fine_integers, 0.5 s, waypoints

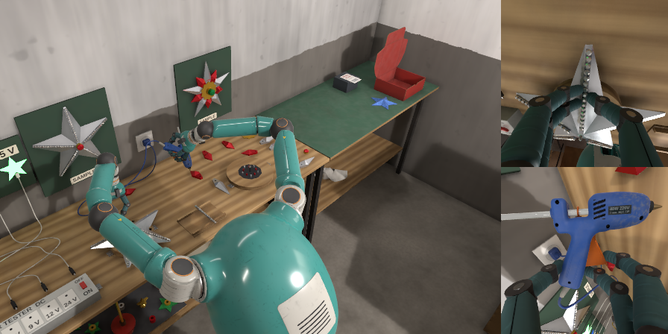R 710 -161 172, 69 27 -68, -73 29 -62, 40, tips 0 -38 146, 12 34 147, -12 3 147. L 618 172 62, -26 12 -96, 0 -99 -13, 5, tips 0 11 145, 12 -10 146, -12 -11 147. Base. Camera -544 591 1223, 56 -55 -62, -69 -73 2
71033,-16081,17216,-14829,18045,-3171,3977,0,-3804,14571,1152,3443,14706,-1151,323,14706,61834,17190,6220,-29915,-319,3926,477,0,1141,14480,1151,-1009,14618,-1152,-1083,14659,0,0,0

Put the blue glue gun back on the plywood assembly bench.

71014,-16057,17324,-14835,18041,-3182,2469,0,-2078,14264,1152,2606,14533,-1152,-1763,13507,61148,16463,11220,-29923,-317,3945,1646,0,1754,14482,1152,-1612,14615,-1152,-1594,14665,43,43,7
